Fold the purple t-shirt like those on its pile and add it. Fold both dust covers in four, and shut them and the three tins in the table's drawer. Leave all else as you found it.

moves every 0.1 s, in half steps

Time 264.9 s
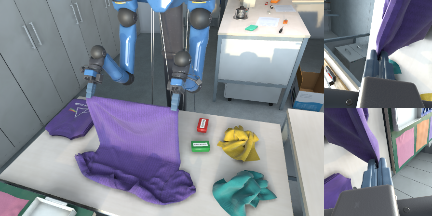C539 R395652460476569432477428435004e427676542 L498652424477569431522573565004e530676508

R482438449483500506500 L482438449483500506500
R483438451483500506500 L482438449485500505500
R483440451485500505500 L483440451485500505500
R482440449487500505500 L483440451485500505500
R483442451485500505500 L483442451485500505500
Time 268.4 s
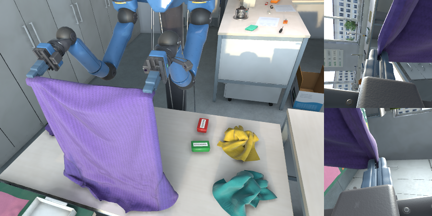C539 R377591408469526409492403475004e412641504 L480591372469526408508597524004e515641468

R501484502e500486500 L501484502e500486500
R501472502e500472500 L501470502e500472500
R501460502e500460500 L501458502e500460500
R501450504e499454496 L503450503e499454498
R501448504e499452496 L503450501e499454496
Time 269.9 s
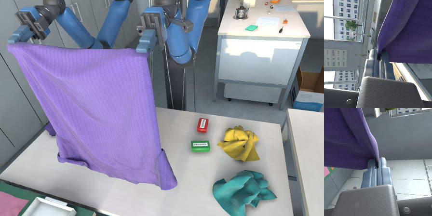C539 R377559408469526409492403475004e412610503 L480559372469526408508597524004e515610468

R501480502e502478506 L501482502e502478506
hold
L500498500
hold
hold
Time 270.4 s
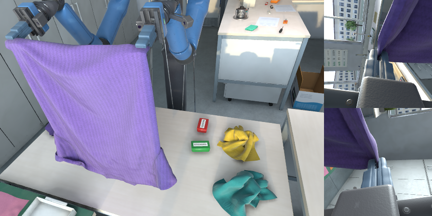C539 R377557408469526409492403475004e412607504 L480557372469526408508597524004e515608468

hold
R501498502
hold
hold
hold
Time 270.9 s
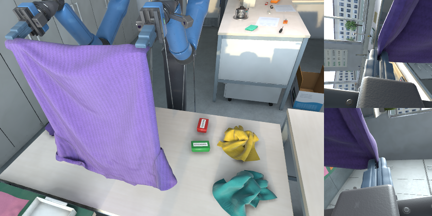C539 R377557408469526409492403475004e412607504 L480557372469526408508597524004e515608468

hold
hold
hold
hold
hold
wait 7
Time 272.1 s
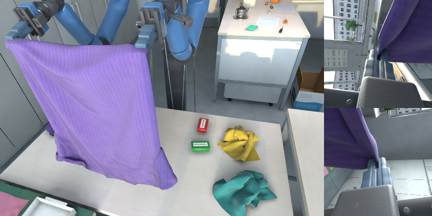C539 R377557408469526409492403475004e412607504 L480557372469526408508597524004e515608468

R500498487 L504498486
R499500473 L505500473
R501500466 L507500466
R500502464498500501500 L507502464498500501500
R500502468 L505502466
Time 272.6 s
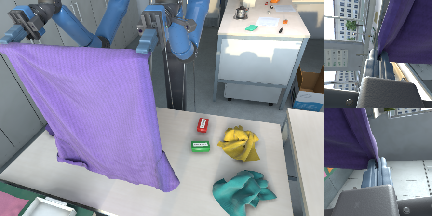C539 R376557400469526409492403476004e413604501 L481557365469525408508597524004e517605466

R502504474498502501500 L505504473
R501504485 L507504483498500501500
R501508496 L507504491
R502516506499500498500 L507512502500502500500
R505526513503500497500 L506522511504500499500
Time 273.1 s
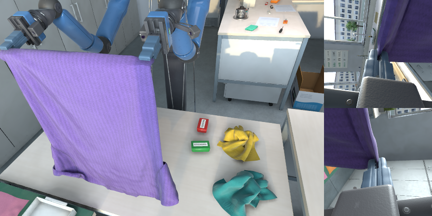C539 R377561397468526409491403476004e414604501 L483561360468525409508597524004e518604465

R505534520506500498500 L506532517506500498500
R506540523506500498500 L505538521506500498500
R509544526506500498500 L509544526504500499500
R510544528506500498500 L510546528506500498500
R510540530506500498500 L510544528508500497500
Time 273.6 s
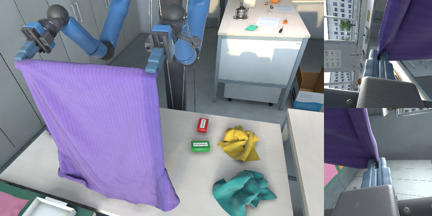C539 R379573404469532410489405470004e416613506 L485572367469531410510595530004e520612470

R510538530506500498500 L510538530506500498500
R511538532508500497500 L511538532508500497500
R512536534508500497500 L512536534508500497500
R512536536508500497500 L512536536508500497500
R512536536509500497500 L512538536509500497500
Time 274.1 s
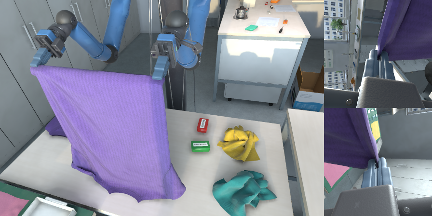C539 R382584413470539413487408464004e418621513 L488583376470538413512592536004e522620476

R513536538509500497500 L513538538509500497500
R511538538508500497500 L514536540507500496500
R511538538508500497500 L514538540507500496500
R513538538509500497500 L513538538509500497500
R513540538509500497500 L513540538509500497500
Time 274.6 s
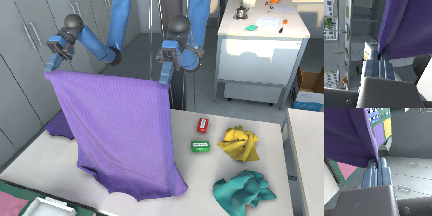C539 R386595423471547416484412456004e421628520 L492594386471546416515589544004e525628484

R513540538509500497500 L513540538509500497500
R513540538511500496500 L513542538511500496500
R512540536511500496500 L512540536511500496500
R512540536509500497500 L512540536509500497500
R513542538509500497500 L513540538509500497500
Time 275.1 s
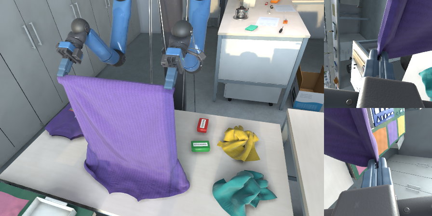C539 R389606433473555421482417448004e423634527 L495606397473555421518583552004e527634491

R513542538511500496500 L513542538511500496500
R512540536511500496500 L514540535511500496500
R512540534509500497500 L514540535509500497500
R512538534509500497500 L512540536509500497500
R512538534511500496500 L512540534511498496500
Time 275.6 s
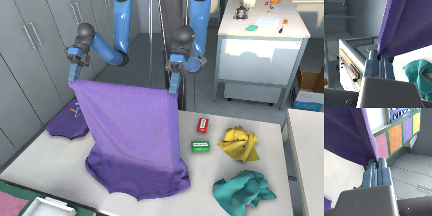C539 R393618443475564427479423440004e426639536 L499618407475563427521577560004e530639500

R512538534509500497500 L511538532509498497500
R511540532509500497500 L511538532509500497500
R511538532509500497500 L511538532511500496500
R510536530509500497500 L511538532509500497500
R510536530511500496500 L510536530509500497500
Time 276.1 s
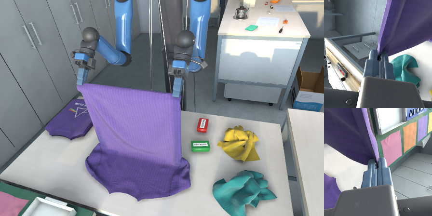C539 R396629452477571433477430433004e429643543 L502629416477571433523571567004e533643508

R510536528509500497500 L510536528509500497500
R509534526509500497500 L509534526509500497500
R507532527509500497500 L509532526509500497500
R507530525508500497500 L509532526509500497500
R508530525508500497500 L508532525509500497500
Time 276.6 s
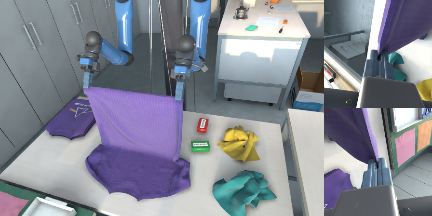C539 R398638459479577440475436427004e432646550 L504638423480577440525564573004e535646514

R510528522508500497500 L508528523508500497500
R507528521508500497500 L507526521508500497500
R507526521508500497500 L507526521508500497500
R507524519508500497500 L507524519506500498500
R506522517506500498500 L506522517506500498500
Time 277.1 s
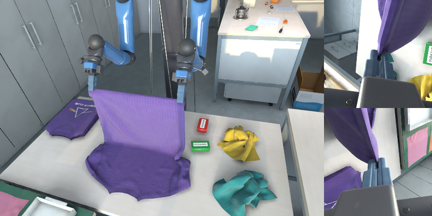C539 R400646465481581445473442423004e434647555 L506645428481581445526558577004e537647520

R505520515506500498500 L505520515506500498500
R505516513 L505516513504500499500
R503508508502500499500 L503510508
hold
R500500500
